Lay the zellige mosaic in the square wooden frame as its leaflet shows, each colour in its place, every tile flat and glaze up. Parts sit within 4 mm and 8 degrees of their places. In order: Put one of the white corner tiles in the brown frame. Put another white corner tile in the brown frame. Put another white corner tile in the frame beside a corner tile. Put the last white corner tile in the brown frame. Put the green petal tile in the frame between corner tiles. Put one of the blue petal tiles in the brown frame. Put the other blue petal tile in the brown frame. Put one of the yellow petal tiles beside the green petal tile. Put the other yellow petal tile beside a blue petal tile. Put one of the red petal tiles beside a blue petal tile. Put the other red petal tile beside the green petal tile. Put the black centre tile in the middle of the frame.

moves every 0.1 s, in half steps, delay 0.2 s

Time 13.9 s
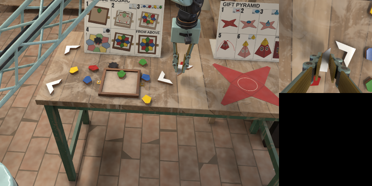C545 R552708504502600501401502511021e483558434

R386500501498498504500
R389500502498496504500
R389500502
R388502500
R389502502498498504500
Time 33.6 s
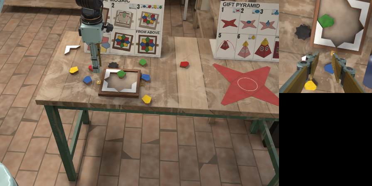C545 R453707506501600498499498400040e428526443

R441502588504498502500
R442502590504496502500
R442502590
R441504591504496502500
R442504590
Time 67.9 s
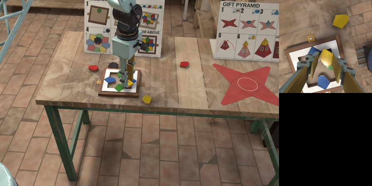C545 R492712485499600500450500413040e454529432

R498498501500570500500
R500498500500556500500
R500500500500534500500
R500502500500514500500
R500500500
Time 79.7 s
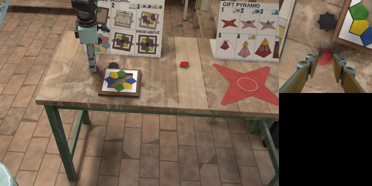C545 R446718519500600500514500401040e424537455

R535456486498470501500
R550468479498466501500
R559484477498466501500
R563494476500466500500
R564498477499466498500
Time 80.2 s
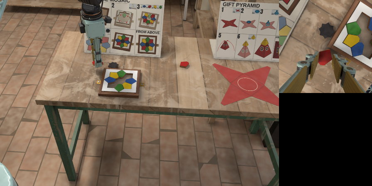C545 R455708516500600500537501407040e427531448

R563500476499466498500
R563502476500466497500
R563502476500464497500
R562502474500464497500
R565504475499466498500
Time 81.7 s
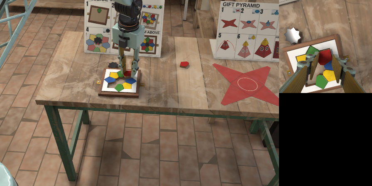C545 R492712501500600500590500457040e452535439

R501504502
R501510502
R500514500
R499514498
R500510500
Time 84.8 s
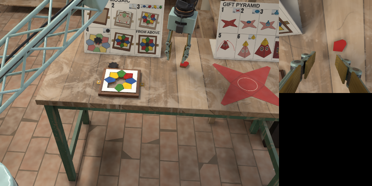C545 R554708526498600499595501470062e483577446

R529520512
R514510507
hold
R500498500500500497500
R498500501
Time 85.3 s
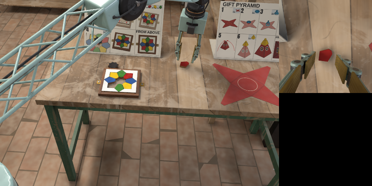C545 R566712531499600500596501473062e490594448

hold
hold
hold
R500520500
R500538500
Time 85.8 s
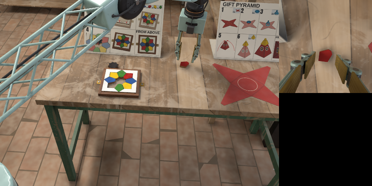C545 R566711531500600500596500473062e489593448

R501540502
R500524500
R500510500
hold
hold
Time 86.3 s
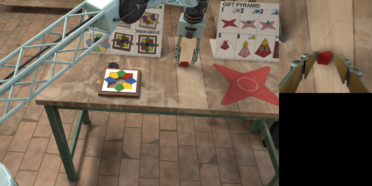C545 R566718531500600500596500473062e490597449

R500498500500500500460
R500500500500500500460
R500500500500500500460
R500500500500500500460
R500500500500500500490
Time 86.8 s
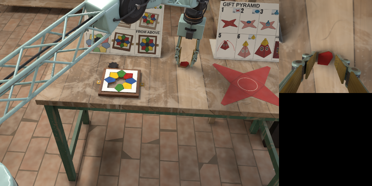C545 R566719531500600500596500473051e490597449

R500500500500500500490
R500496500500500500490
R500476500
R495456497
R470450486500496500500
R444456474500494500500
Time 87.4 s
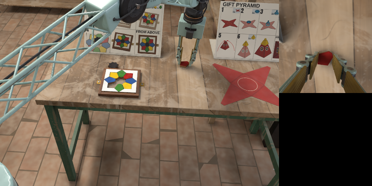C545 R566717531500600500596500473042e489596449

R422466463500494500500
R412480457498494501500
R406496453495494504500
R403500453495494504500
R405500455495494504500
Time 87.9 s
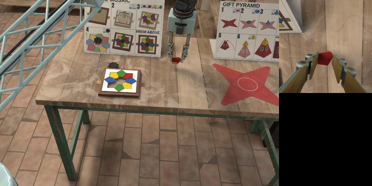C545 R551708524502600502597499477042e480568444

R405500455495494504500
R405500455497494505500
R405500455497494505500
R405500455495494504500
R405502455495494504500
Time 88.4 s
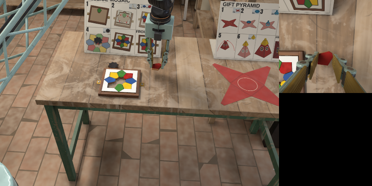C545 R525708511502600502599499483042e467547439

R406502456495494504500
R406502456498494504500
R405502455497494505500
R405502455495494504500
R413504458497494503500
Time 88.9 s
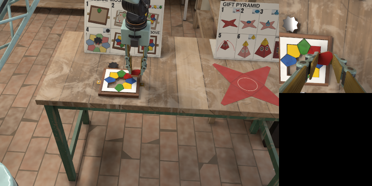C545 R499708498502600501599499488042e454533435

R420508463498494504500
R439514470498496504500
R458518481497496505500
R478516490
hold
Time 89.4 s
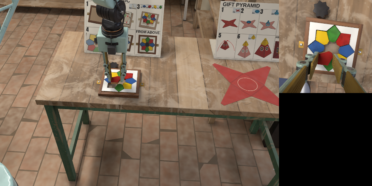C545 R477710487502600501600499493042e443524433

hold
R501500502500500500500
hold
hold
R500502500
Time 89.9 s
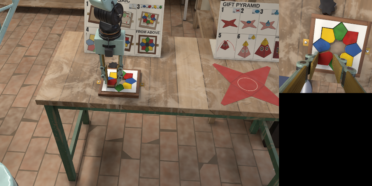C545 R474712486499600500600501495042e443525435

R500504500500502500500
R500508500
R500510500
R500512500
R500512500
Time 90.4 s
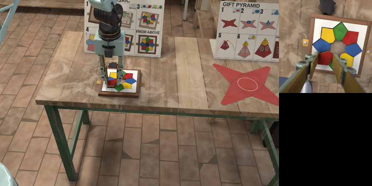C545 R474713486500600500600500494042e444526435

R500508500
hold
hold
R501500502500500500510
R501500502500500500508
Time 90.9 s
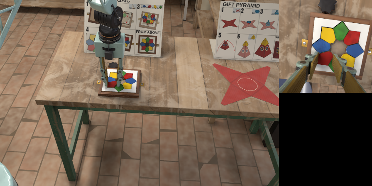C545 R474715486500600500600500494042e444528436

R500500500
hold
hold
R501484504
R499464511500500500519
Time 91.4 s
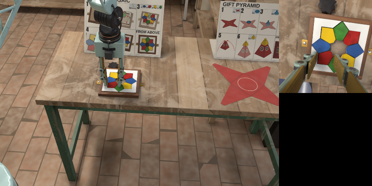C545 R474715486500600500600500494051e444528436

R498458541500502500500
R496472582500504500500
R495492609500506500500
R495502616500506500500
R496506608500506500500
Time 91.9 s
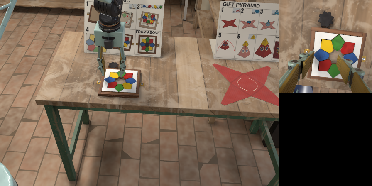C545 R473708498500600500600500492070e441526437

R497510599
R496516576504504499500
R498520554
R499516530
R499508511
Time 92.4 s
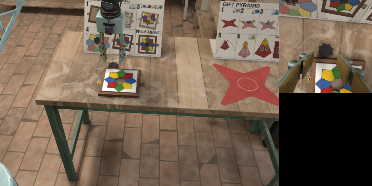C545 R472710523500600498599500487070e438539450

hold
hold
R500520500
R500538500
R500538500
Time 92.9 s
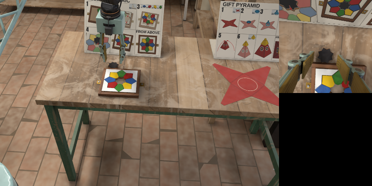C545 R472712525500600500599500487070e438541452

R500522500
hold
hold
hold
R500500500500500500460
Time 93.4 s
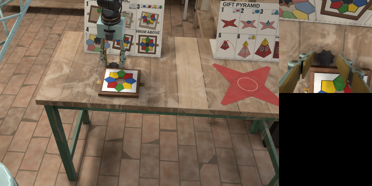C545 R472719525500600500599500487070e439545455

R500502500500500500460
R500500500500500500460
R500500500500500500460
R500500500500500500460
R500500500500500500490
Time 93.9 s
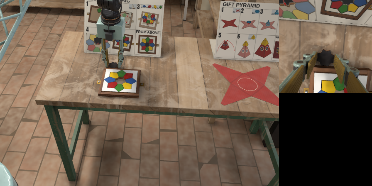C545 R472719525500600500599500487051e439545455

R500488500500500500490
R500468500500500500490
R507452481500498500500
R517448449498496501500
R527462420498494501500
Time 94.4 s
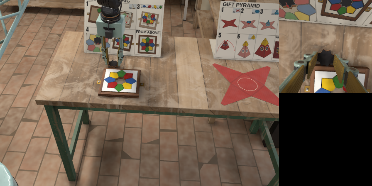C545 R472714525500600500599500487050e439543453

R533482405498494501500
R531502406498494501500
R529508413496494501500
R522514430
R516518450496498498500
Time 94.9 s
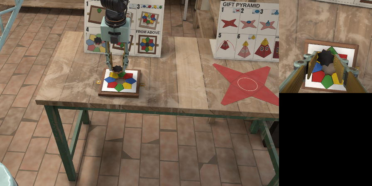C545 R480709503500600502600500493050e443531440

R509518474
R505510491497498500500
hold
hold
hold
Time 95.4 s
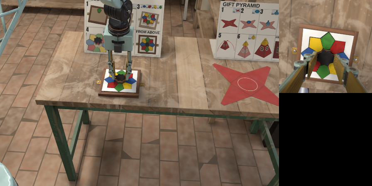C545 R483712494500600500600500495050e447530437

R500502500
R500504500500502500500
R500508500
R500512500
R500514500
R500512500
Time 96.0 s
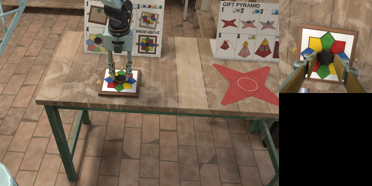C545 R483713494500600500600500494050e448531438

hold
R499502498
hold
hold
R500500500500500500510
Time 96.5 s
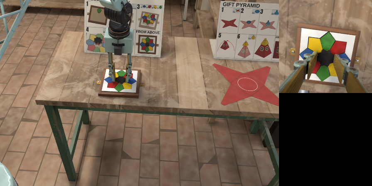C545 R483715494500600500600500494050e448532439

R500500500500500500508
hold
hold
R500496500
R500478500
R500456500
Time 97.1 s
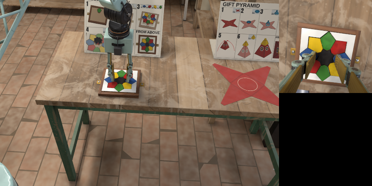C545 R483715494500600500600500494059e448532439

R497428497
R494408492
R489400483
R485404476
R483414473
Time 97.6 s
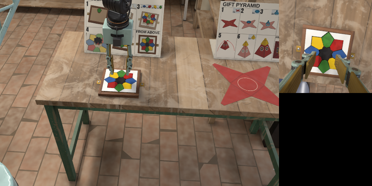C545 R482701493500600501600500494059e444523431

R483422473
R486442477
R492460484
R496480493
R499494498
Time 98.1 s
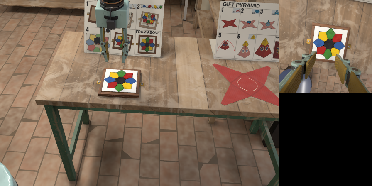C545 R478679486501600501600499494059e435508417

hold
hold
hold
hold
hold
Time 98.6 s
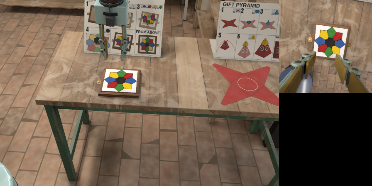C545 R478676485500600500600500494059e434507415

hold
hold
hold
hold
hold
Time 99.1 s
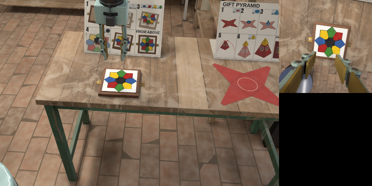C545 R478676485500600500600500494059e434507416

hold
hold
hold
hold
hold
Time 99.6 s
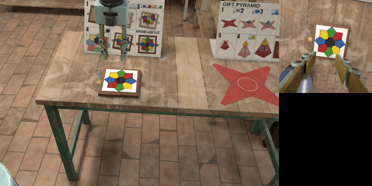C545 R478676485500600500600500494059e434507416

done
